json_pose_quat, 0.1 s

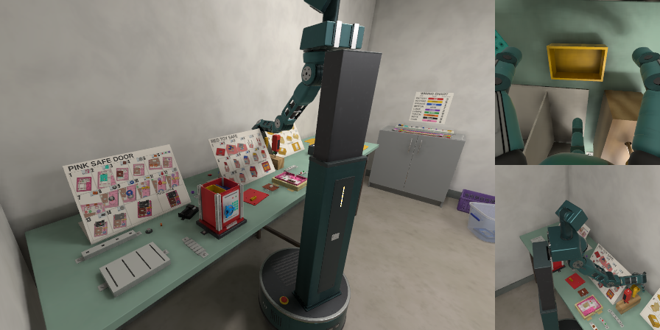R 577 99 52, 3 9 -100, -12 -99 -10, 148, tips 0 -84 152, 72 42 152, -72 42 152. Base. Camera -789 759 559, 85 -40 -35, -43 -90 1
{"arm": {"position": [0.577, 0.099, 0.052], "rotation": [0.048, -0.997, 0.059, -0.012], "gripper": 0.148, "thumb": [0.000, -0.084, 0.152], "index": [0.072, 0.042, 0.152], "middle": [-0.072, 0.042, 0.152]}, "base": [0.000, 0.000, 0.000]}

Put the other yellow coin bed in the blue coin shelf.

{"arm": {"gripper": 0.127, "thumb": [0.000, -0.070, 0.152], "index": [0.062, 0.036, 0.152], "middle": [-0.062, 0.036, 0.152]}}
